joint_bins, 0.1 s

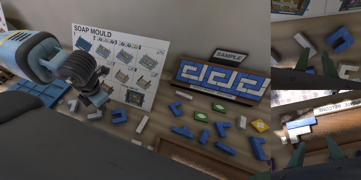R joints 110 83 -93 140 98 -89 54, 273 -320 927, -22 10 -97, -1 99 10, 50. L joints 125 61 -108 143 -94 81 61, 321 234 928, 1 -1 -100, -33 -94 0, 30. Torso joints 426. Base. Head 21 53. Camera 173 26 1326, 56 22 -80, 36 -93 0

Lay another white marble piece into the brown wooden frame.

130 109 126 131 124 131 149 124 128 128 128 128 128 128 128 71 128 128 128 128 128 128
